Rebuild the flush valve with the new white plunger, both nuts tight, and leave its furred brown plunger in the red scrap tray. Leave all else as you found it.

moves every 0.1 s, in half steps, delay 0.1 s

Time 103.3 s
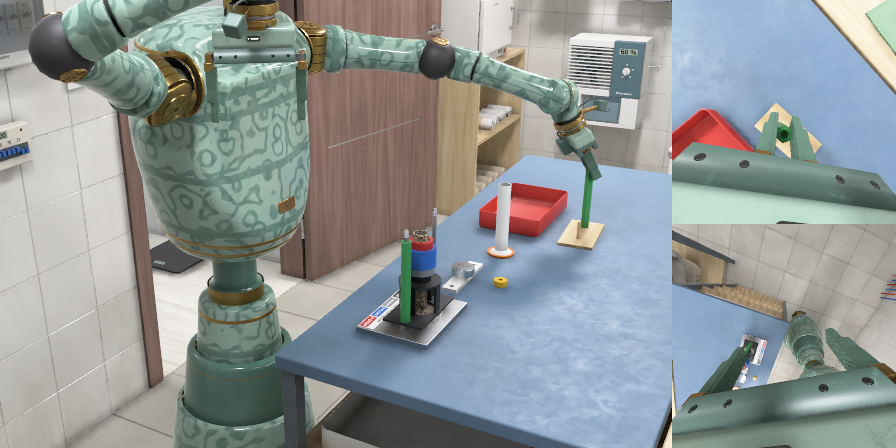C522 R469572535500600500400500496110e403545536 L647653709548588503508499400017e554586728

hold
L500500500500500500517
hold
hold
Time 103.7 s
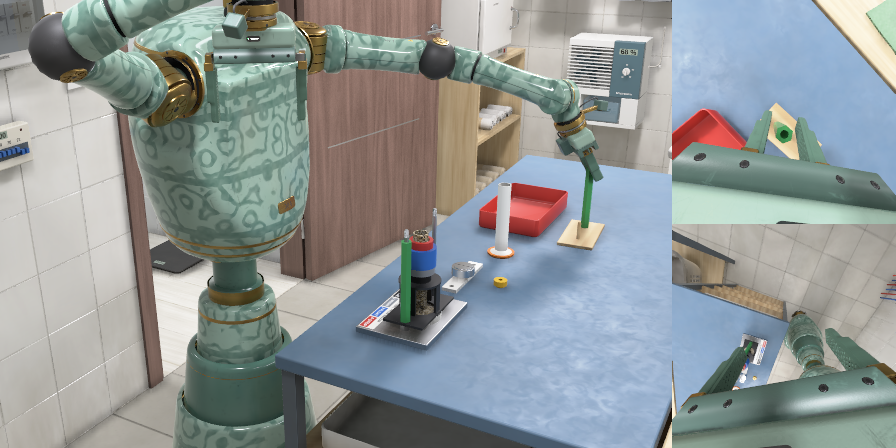C522 R469572535500600500400500496110e403545536 L647653708548588504508500400034e554586728

hold
L496494501
L485474500
L474452498
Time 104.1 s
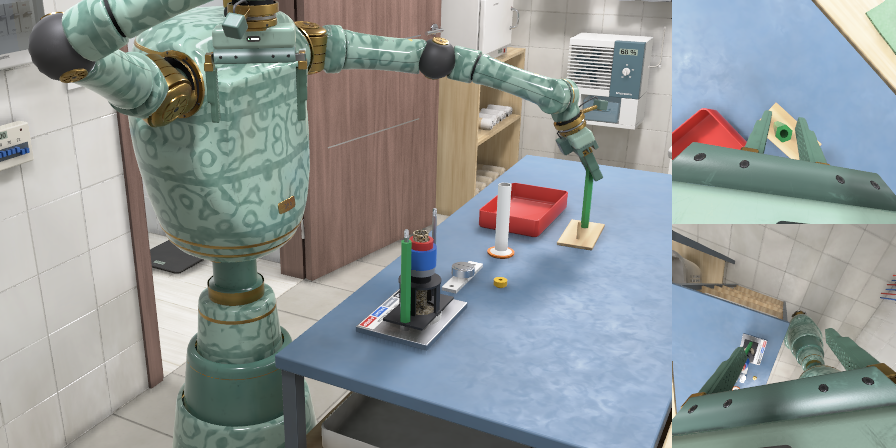C522 R469572535500600500400500496110e403545536 L646652708548588504508500400034e554586728

L463432489
L453420479500502500500e485452551
L449414464500506500500e487452540
L446410450499510503500
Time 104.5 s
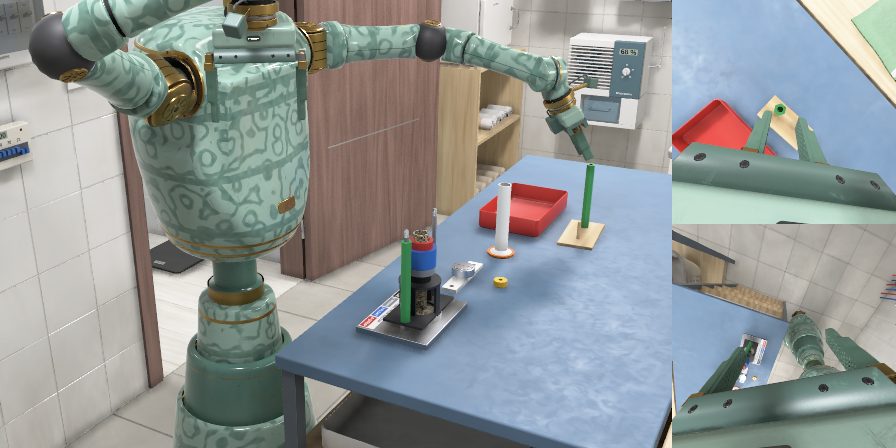C522 R469572535500600500400500496110e403545536 L638637705549587503507500400034e551578739

L444406442499510503500
L443402439501510502500
L441402439501512502500
L440400437500512500500
